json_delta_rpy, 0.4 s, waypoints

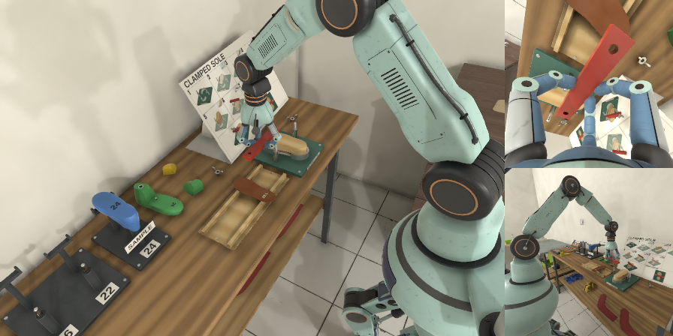R 425 -277 116, 1 0 -100, 94 -34 1, 25, tips 0 -28 133, 11 11 132, -15 11 131. Base. Camera 221 534 801, 20 -70 -68, -98 -21 -7

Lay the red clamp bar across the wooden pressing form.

{"arm": {"position": {"x": -43.6, "y": -108.9, "z": 1.2}, "rotation": {"roll": 0.0, "pitch": 0.0, "yaw": -0.5}, "grip": 0.08, "thumb": {"thumb_x": 0.0, "thumb_y": 13.6, "thumb_z": -7.1}, "index": {"index_x": -1.4, "index_y": -13.2, "index_z": -5.6}, "middle": {"middle_x": -0.6, "middle_y": -8.8, "middle_z": -2.3}}}
